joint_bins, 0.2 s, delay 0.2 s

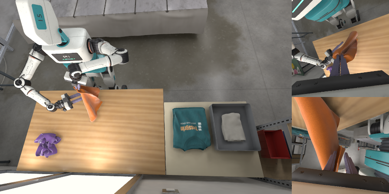R joints 77 29 -98 82 -15 62 78, 376 72 197, -49 85 -21, -87 -50 0, 32. L joints 120 48 -87 103 -52 88 -126, 397 117 384, 0 -41 -91, 14 90 -40, 4. Torso joints 378. Base. Camera 844 684 1316, -36 -8 -93, 0 100 -8

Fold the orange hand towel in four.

126 124 128 130 127 121 129 63 128 128 128 128 128 128 128 0 128 128 128 128
